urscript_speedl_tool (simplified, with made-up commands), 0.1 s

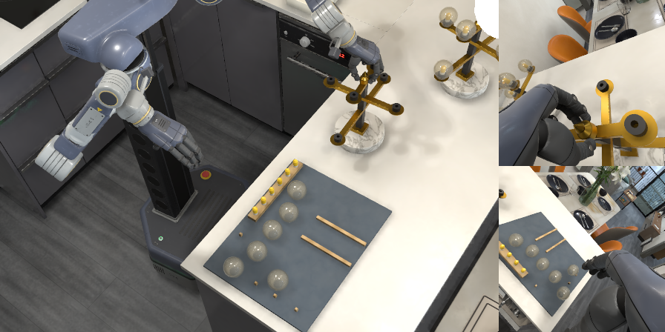R -272 1223 957, 0 100 0, 94 -1 -35, 96, tips 15 -12 123, 21 106 124, 4 106 125, -13 107 122, -28 104 102. L 233 1351 1301, -1 100 -1, -99 0 15, 23, tips 16 -29 124, 24 -66 126, 7 -67 125, -10 -40 65, -21 -39 59. Base. Camera 1614, -6 80 59, 100 8 0

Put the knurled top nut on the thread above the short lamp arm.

right: speedl(in_tool([-0.009, 0.001, 0.003, 0.00, 0.00, 0.00]), a=5)
right: rq_move(0)
right: set_thumb([0.000, 0.000, 0.000])
right: set_index([0.000, 0.000, 0.000])
right: set_middle([0.000, 0.000, 0.000])
right: set_ring([0.000, 0.000, 0.000])
right: set_little([0.000, 0.000, 0.000])
left: speedl(in_tool([0.002, -0.004, 0.001, 0.01, -0.02, 0.69]), a=5)
left: rq_move(203)
left: set_thumb([0.000, 0.000, 0.000])
left: set_index([0.000, 0.000, 0.000])
left: set_middle([0.006, -0.023, 0.004])
left: set_ring([0.000, 0.000, 0.000])
left: set_little([0.000, 0.000, 0.000])
set_base([0.000, 0.000, 0.00])
